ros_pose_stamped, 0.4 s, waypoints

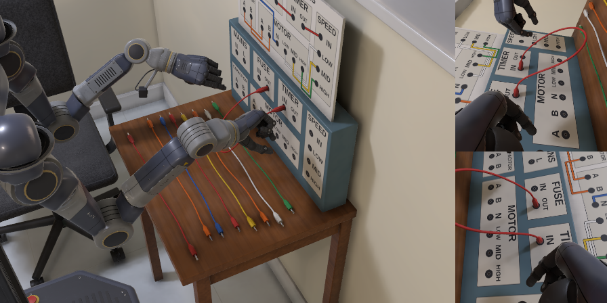R 618 -154 175, 65 -27 -71, 59 77 26, 11, tips 15 28 124, 15 65 125, 7 43 74, -10 40 66, -22 39 60. L 608 141 150, 76 1 -65, -30 89 -34, 11, tips 15 -28 125, 15 -65 126, 6 -43 74, -10 -40 66, -21 -39 59. Base. Camera 137 -1064 1120, 27 67 -69, 91 -41 -3
right_pose: {position: {x: 0.6178, y: -0.1535, z: 0.1752}, orientation: {x: 0.342, y: 0.859, z: -0.003, w: 0.381}}
right_gripper: {position: 0.0110}
right_thumb: {thumb_x: 0.0152, thumb_y: 0.0284, thumb_z: 0.1245}
right_index: {index_x: 0.0150, index_y: 0.0654, index_z: 0.1255}
right_middle: {middle_x: 0.0066, middle_y: 0.0434, middle_z: 0.0741}
right_ring: {ring_x: -0.0098, ring_y: 0.0404, ring_z: 0.0662}
right_little: {little_x: -0.0216, little_y: 0.0394, little_z: 0.0595}
left_pose: {position: {x: 0.6085, y: 0.1411, z: 0.1498}, orientation: {x: -0.213, y: 0.884, z: -0.094, w: 0.405}}
left_gripper: {position: 0.0113}
left_thumb: {thumb_x: 0.0149, thumb_y: -0.0279, thumb_z: 0.1248}
left_index: {index_x: 0.0155, index_y: -0.0649, index_z: 0.1256}
left_middle: {middle_x: 0.0061, middle_y: -0.0434, middle_z: 0.0744}
left_ring: {ring_x: -0.0100, ring_y: -0.0402, ring_z: 0.0659}
left_little: {little_x: -0.0212, little_y: -0.0390, little_z: 0.0593}
base: {forward: 0.0000, left: 0.0000, turn_left: 0.000}

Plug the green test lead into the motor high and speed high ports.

right_pose: {position: {x: 0.6122, y: -0.2013, z: 0.0908}, orientation: {x: 0.494, y: 0.791, z: -0.126, w: 0.338}}
right_gripper: {position: 0.0111}
right_thumb: {thumb_x: 0.0153, thumb_y: 0.0282, thumb_z: 0.1245}
right_index: {index_x: 0.0147, index_y: 0.0657, index_z: 0.1255}
right_middle: {middle_x: 0.0065, middle_y: 0.0434, middle_z: 0.0734}
right_ring: {ring_x: -0.0098, ring_y: 0.0404, ring_z: 0.0663}
right_little: {little_x: -0.0213, little_y: 0.0393, little_z: 0.0589}
left_pose: {position: {x: 0.6029, y: 0.2066, z: 0.0847}, orientation: {x: -0.382, y: 0.844, z: 0.032, w: 0.375}}
left_thumb: {thumb_x: 0.0151, thumb_y: -0.0279, thumb_z: 0.1248}
left_index: {index_x: 0.0153, index_y: -0.0651, index_z: 0.1256}
left_middle: {middle_x: 0.0057, middle_y: -0.0435, middle_z: 0.0737}
left_ring: {ring_x: -0.0100, ring_y: -0.0404, ring_z: 0.0655}
left_little: {little_x: -0.0209, little_y: -0.0389, little_z: 0.0593}
base: {forward: 0.0001, left: 0.0000, turn_left: 0.000}
